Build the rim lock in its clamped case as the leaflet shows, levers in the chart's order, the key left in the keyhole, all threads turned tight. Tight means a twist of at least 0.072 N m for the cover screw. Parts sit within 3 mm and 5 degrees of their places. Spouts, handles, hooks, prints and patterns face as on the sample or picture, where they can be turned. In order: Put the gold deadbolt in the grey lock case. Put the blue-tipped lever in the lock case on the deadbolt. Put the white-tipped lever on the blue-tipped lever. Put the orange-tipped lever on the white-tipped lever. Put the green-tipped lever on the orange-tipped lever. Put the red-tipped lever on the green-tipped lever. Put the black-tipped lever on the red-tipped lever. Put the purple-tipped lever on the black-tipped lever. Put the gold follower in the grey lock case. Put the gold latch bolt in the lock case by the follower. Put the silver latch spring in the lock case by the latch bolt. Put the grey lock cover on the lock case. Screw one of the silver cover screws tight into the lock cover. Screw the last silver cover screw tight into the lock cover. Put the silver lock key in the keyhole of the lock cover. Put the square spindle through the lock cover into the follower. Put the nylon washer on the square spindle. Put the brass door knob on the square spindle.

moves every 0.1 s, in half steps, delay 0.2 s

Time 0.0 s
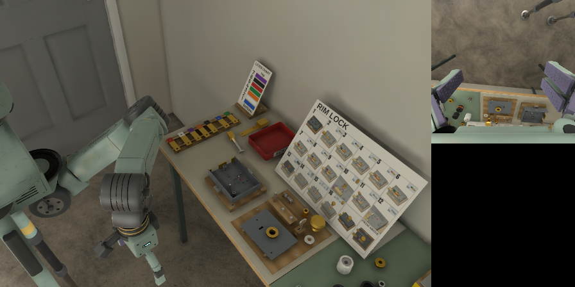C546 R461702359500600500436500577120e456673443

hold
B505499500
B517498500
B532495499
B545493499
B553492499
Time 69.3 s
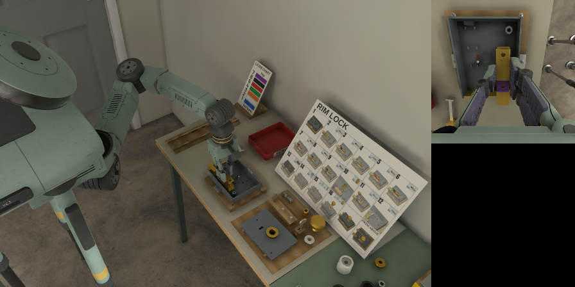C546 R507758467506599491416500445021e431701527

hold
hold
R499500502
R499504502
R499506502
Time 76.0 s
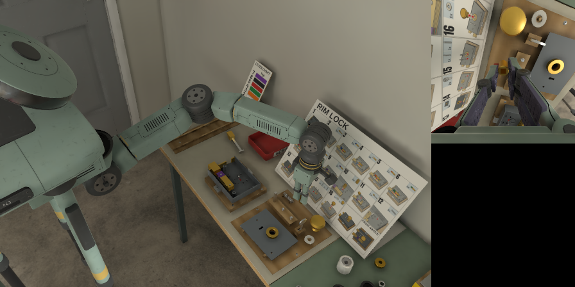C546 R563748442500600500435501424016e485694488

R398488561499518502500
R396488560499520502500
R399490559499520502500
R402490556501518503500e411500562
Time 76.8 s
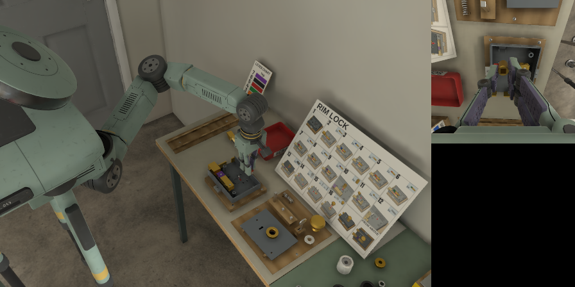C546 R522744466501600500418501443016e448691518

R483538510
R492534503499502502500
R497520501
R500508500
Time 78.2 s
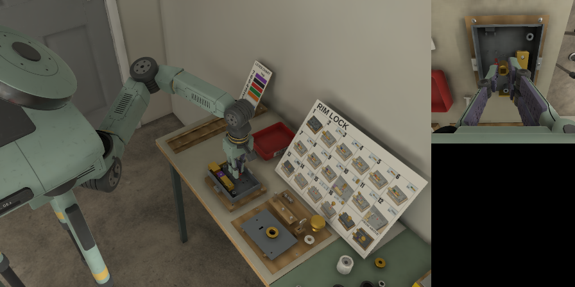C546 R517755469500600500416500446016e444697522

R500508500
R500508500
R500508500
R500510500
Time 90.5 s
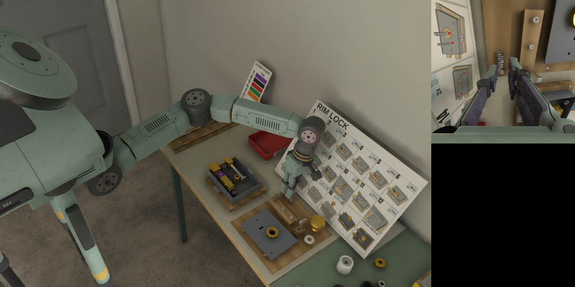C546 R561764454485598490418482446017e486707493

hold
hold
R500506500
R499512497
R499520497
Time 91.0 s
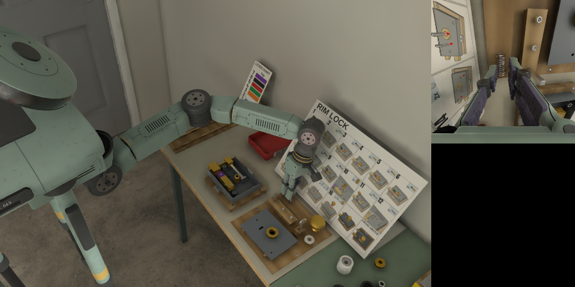C546 R561764455485598490418482445017e485708493

R500524500
R500520500
R500512500
R500506500
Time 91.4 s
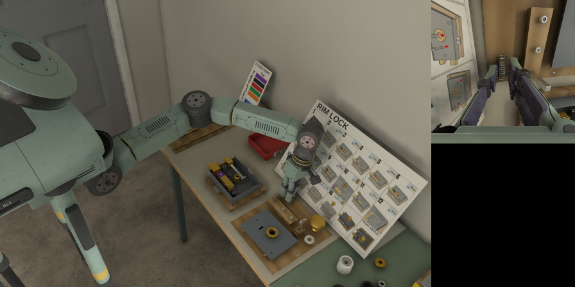C546 R561769455485598490418482445017e486710494

hold
R500502500500500500491
hold
hold
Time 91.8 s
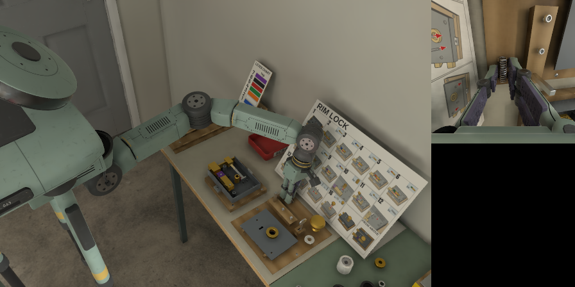C546 R561770454485598490418482446017e486710494

hold
hold
hold
hold
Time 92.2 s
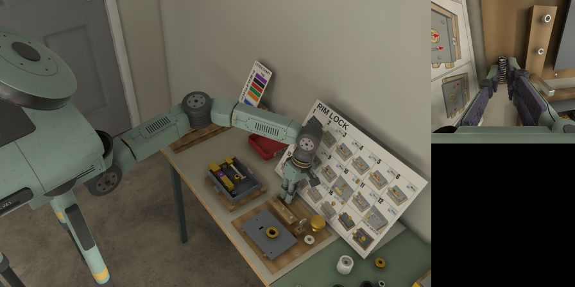C546 R560770454485598490418482445012e486710494

R502502501499500497504
hold
R502502501500502500500
R502502501500502500504
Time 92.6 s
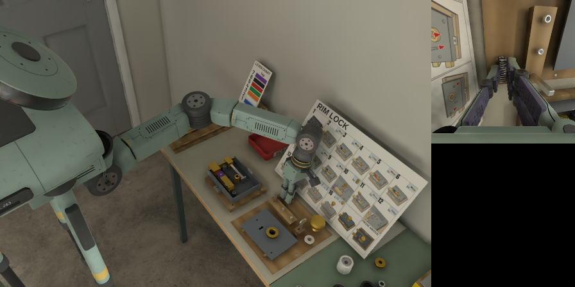C546 R560770454485598490418482445011e485710494

hold
hold
R502492501
R500478500
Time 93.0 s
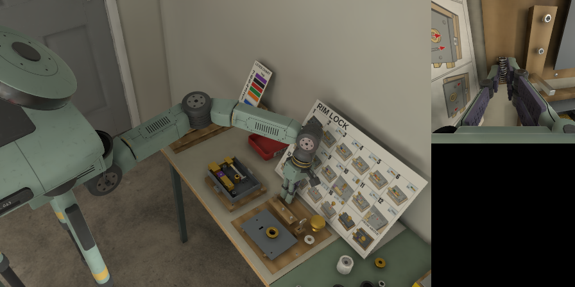C546 R560770454485598490418482446011e485710494

R490458502
R475446507
R452450517501500498500
R429460524502500496500
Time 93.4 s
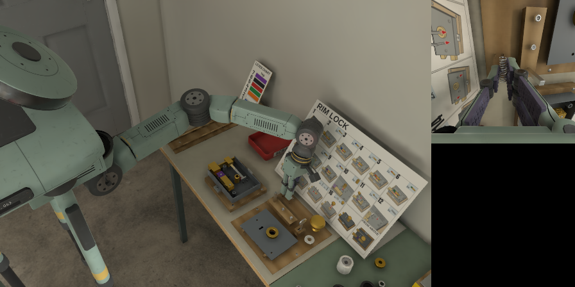C546 R558762455486598490418482446011e483706496

R411468530503500497500
R402472532503500499500
R410476529501500498500
R425484525501500498500
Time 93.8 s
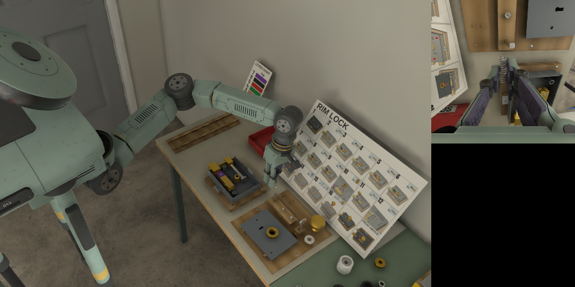C546 R540754461489599492417487445011e467700510

R447504517
R467522512
R482526506
R493520501
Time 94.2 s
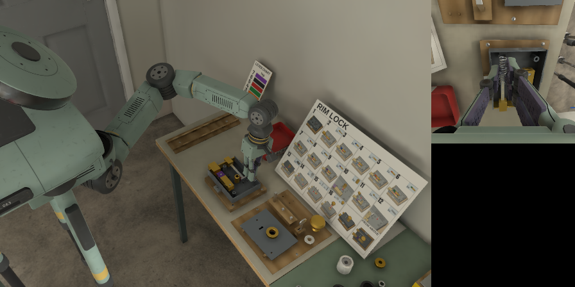C546 R528755465490599493417488445011e456699517

R500510500
hold
hold
R500500500
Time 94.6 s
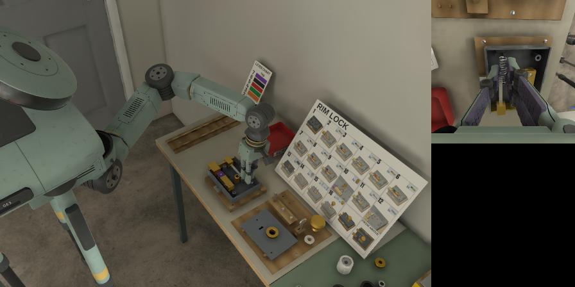C546 R527757465490599493417488445011e456700517

hold
R500502500502500501500
R499504502506500502500
R501506503507498503500
R501510503507498503500
R500514500507500505500
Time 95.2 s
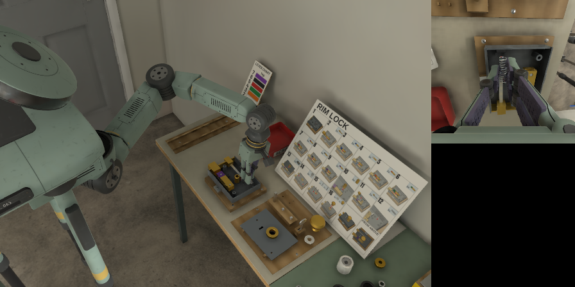C546 R527758466489599496418488444011e457699516

R500516500507500505500
R500512500506500502500
R500510500504500502500
R502506496
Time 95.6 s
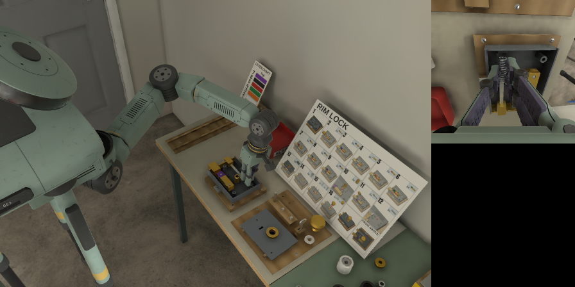C546 R527761466486599500418488444011e460699515

R504504495498500499500
R503504497490500493500
R499504502483500489500
R499506502
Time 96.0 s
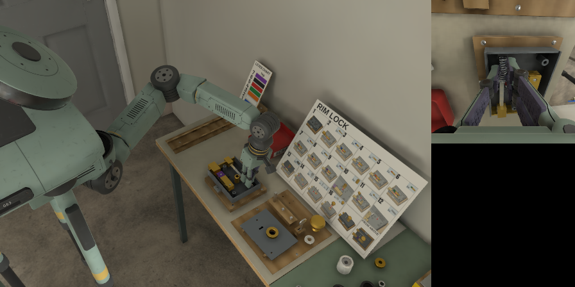C546 R527762465487599498418488444011e459700516

R499510502496500498500
R500514500
R500514500
hold
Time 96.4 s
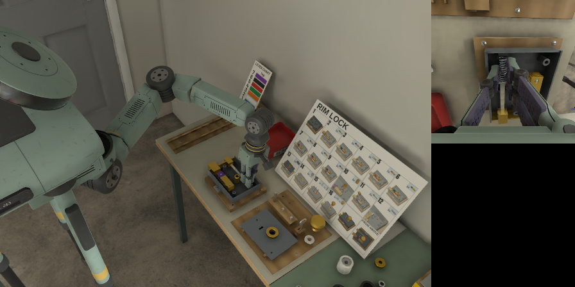C546 R527763466491599493418488445011e456703518

R498506499500500500510
R498504499500500500505
hold
hold
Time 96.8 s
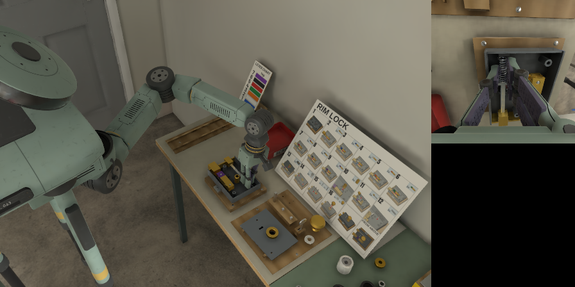C546 R527764466491599493418488445015e456703518

hold
R502494501
R500484500501500498500
R500482500502500494500
R498486499506500492500
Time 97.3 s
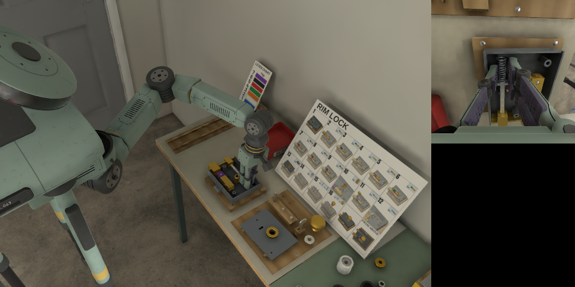C546 R527763466491599493418488445016e456702518

R499490497508500490500
R499492497508500490500
R500494500505500493500
R500496500504500495500
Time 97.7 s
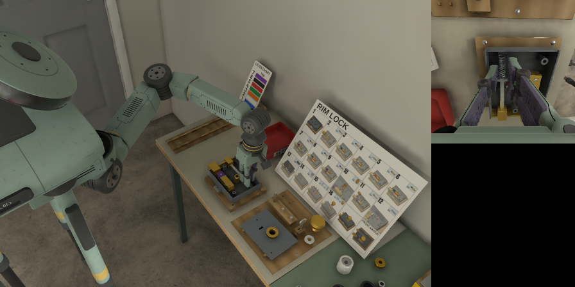C546 R527760465497600498417496444016e454699518

hold
R500500500
hold
hold
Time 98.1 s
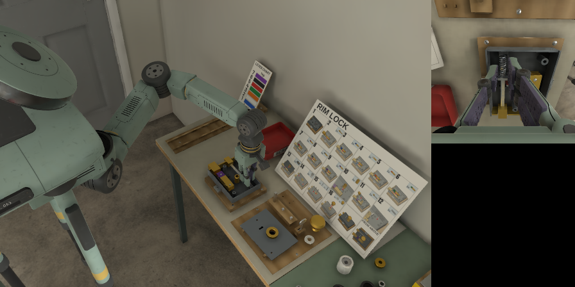C546 R527760465500600500417500444016e453698518

R500500500500500500484
hold
hold
hold
hold
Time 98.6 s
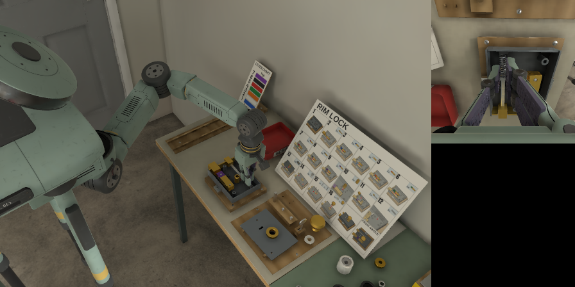C546 R527760465500600500417500444000e453698518

hold
R500504500
R500512500
R500518500
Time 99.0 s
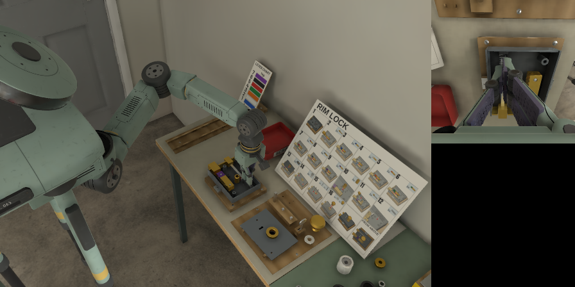C546 R527760465500600500417500444000e453698518

R500520500
R500518500
R500516500
R500514500
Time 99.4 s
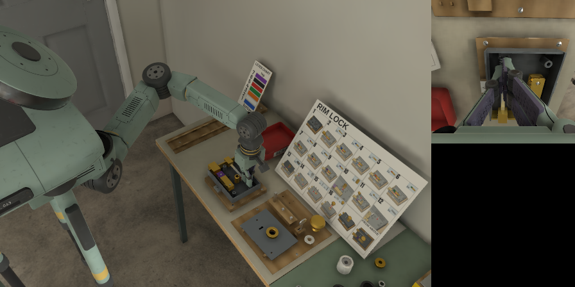C546 R527763465501600500417501444000e453700519

hold
hold
R500506500
R500494500
R499474497
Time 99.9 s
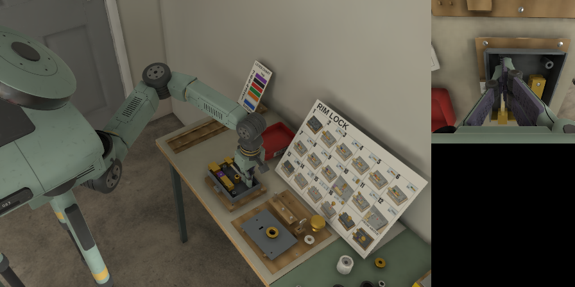C546 R527763465501600500417501444000e453700519

R501456492500500500540
R508460475500500500540
R517476455500500500540
R523490436500498500540
